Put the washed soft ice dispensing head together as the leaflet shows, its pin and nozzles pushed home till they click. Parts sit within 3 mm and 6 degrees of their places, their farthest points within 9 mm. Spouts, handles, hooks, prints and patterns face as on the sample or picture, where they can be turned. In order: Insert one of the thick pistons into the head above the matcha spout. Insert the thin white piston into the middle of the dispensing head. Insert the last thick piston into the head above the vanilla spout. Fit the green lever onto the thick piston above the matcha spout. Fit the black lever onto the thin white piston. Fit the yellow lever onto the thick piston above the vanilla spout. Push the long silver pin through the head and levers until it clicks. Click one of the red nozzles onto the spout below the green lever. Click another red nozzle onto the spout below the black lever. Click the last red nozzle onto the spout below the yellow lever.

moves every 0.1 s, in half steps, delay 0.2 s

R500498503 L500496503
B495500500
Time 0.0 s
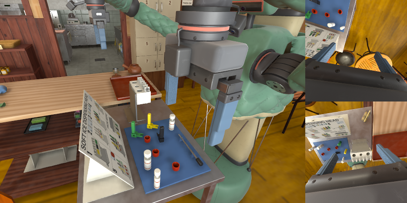C530 R453533421500600500457500590110e473495545 L522540305500600500543500410110e644506276

B484500500
B469500500
B456500500
L511490508 B447500500
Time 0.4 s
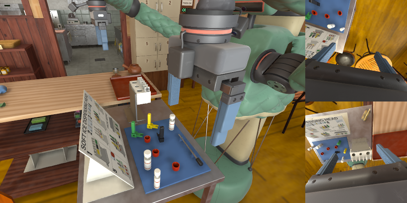C530 R458534423501600501457500590110e479495548 L527541307501600500543500410110e651506279

B441500500
B443500500
B449500500
B460500500
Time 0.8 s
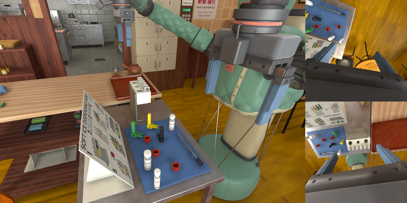C530 R481532434500600500457500590110e500495558 L550540318500600500543500410110e671506289

B473500500
B489500500
hold
hold
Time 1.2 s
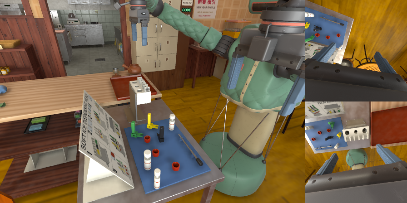C530 R491533439500600500457500590110e511496562 L561540323500600500543500410110e681506294

hold
hold
hold
hold
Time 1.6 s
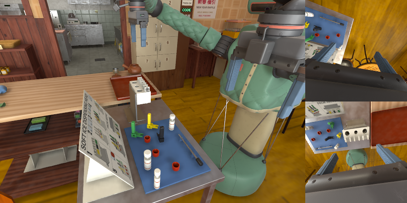C530 R491533438500600500457500590110e511495562 L560541323500600500543500410110e682506294

hold
hold
hold
R503498502500500500460
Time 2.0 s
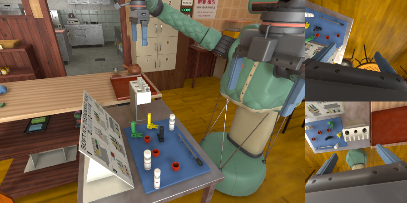C530 R491533438500600500457500590110e511495562 L560541323500600500543500410110e682506294

R511498495500500500460
R520506485500500500460
R534530472500502500467
R546556462
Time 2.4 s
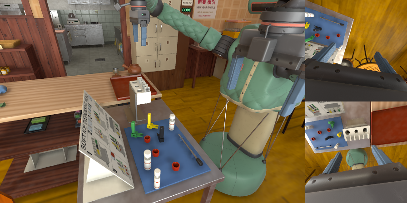C530 R493534437500600501457499590066e511495561 L560540323500600500543500410110e682506294

R551574455500504500500e482516456
R556582451497504500500e482516449
R559586451497504500500e480522445
R558590452500504500500e478528441
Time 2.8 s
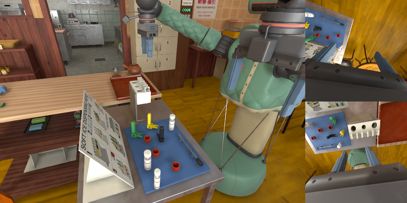C530 R503549427500600501460499591052e508497553 L560541323500600500543500410110e682506294

R555590453500504500500e479530436
R555594453498504499500e480532435
R554594455498504499500e481534433
R554594455498504499500e482536429
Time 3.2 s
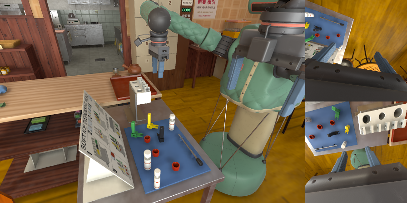C530 R515569416500600500462499593052e504502542 L560541323500600500543500410110e682506294

R550592457499504502500
R546588462499504502500
R539578469
R530566475498502499500e491534447
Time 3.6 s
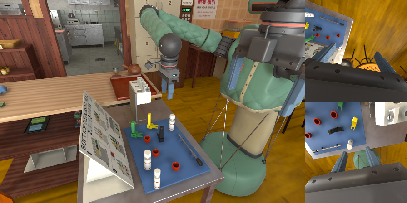C530 R525589407499600500465499594052e501508528 L560540323500600500543500410110e682506294

R519548487
R512530494
R504514498
R502502501
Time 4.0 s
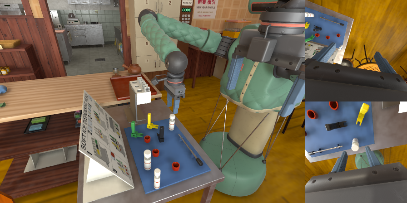C530 R530600403500600500466500594052e500513521 L560540323500600500543500410110e682505294

hold
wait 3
R500496503
R501494506
hold
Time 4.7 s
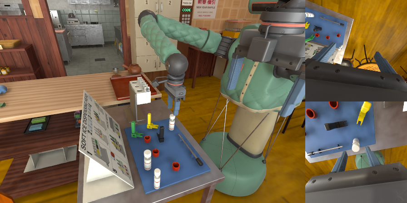C530 R530601402500600500466500594052e500513521 L560540323500600500543500410110e682505294

hold
R502498501
hold
R502506501
R502520501
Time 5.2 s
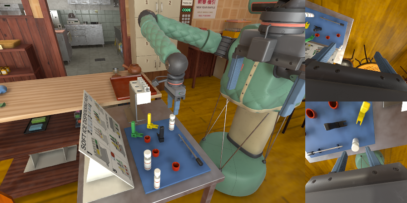C530 R530601403500600500466500594052e500513521 L560540323500600500543500410110e682505294

R502532501
R502536501
R502534501
R502528501
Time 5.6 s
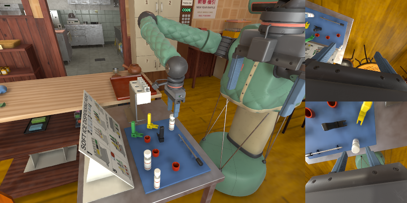C530 R530606403500600500466500594052e499517520 L560540323500600500543500410110e682505294

R502516501
R502504501
hold
R500498503500502500460
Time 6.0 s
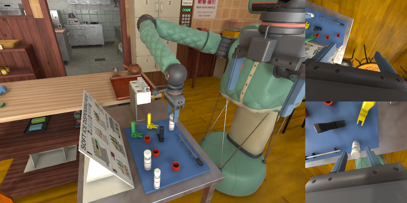C530 R530611402500600500466500594052e498519519 L560540323500600500543500410110e682505294

R500498503500502500460e500502493
R500496503500500500460
R502496501500498500461
hold
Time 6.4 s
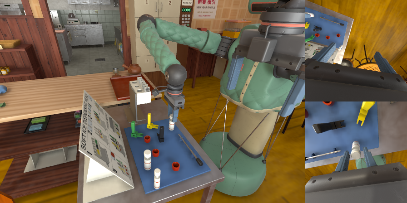C530 R530611402500600500466500594025e498518519 L560541323500600500543500410110e682506294

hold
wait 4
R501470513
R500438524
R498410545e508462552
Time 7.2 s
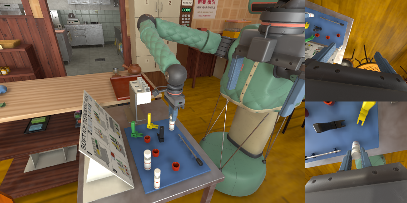C530 R530611402500600500466500594025e499518520 L560540323500600500543500410110e682506294

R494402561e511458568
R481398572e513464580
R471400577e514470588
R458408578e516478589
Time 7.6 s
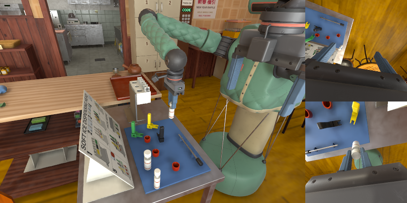C530 R529593412500600500466500594019e501508535 L560540323500600500543500410110e682506294

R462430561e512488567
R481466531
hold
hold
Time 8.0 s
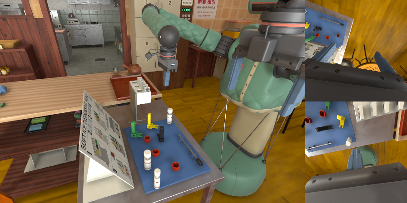C530 R522576426500600499466501594000e504504550 L560540323500600500543500410110e682506294

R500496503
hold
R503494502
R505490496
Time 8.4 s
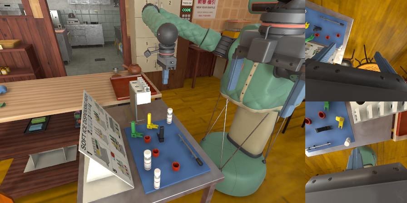C530 R521576426500600500466500594000e504504551 L560541323500600500543500410110e682506294

R511496488
R516522477
R521552470500500500540
R523574467500502500540e482532441
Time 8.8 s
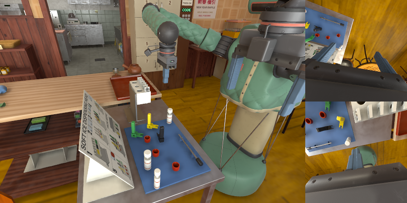C530 R523576424500600500466500594000e504504547 L560540323500600500543500410110e682506294

R523582470500502500540e483534444
R520578475499500502539e484536450
R513564485e486534461
R507542493
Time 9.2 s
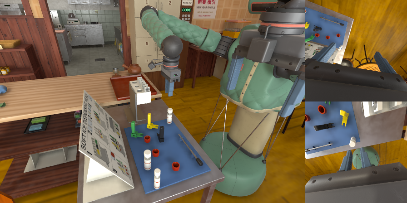C530 R527592417500600501467499594045e501510536 L560541323500600500543500410110e682506294

R504526498
R502510501
hold
hold
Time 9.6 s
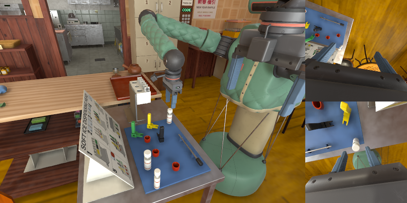C530 R528601415500600500466500594052e499513534 L560540323500600500543500410110e682505294

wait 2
R500512503
R500528503
R502536504
R500534503498500499500
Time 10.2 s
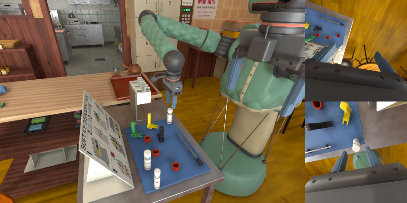C530 R528603415499600500466500594052e499515533 L560540323500600500543500410110e682505294

R500530503e495518489
R500522503e496514488
R503510502
hold
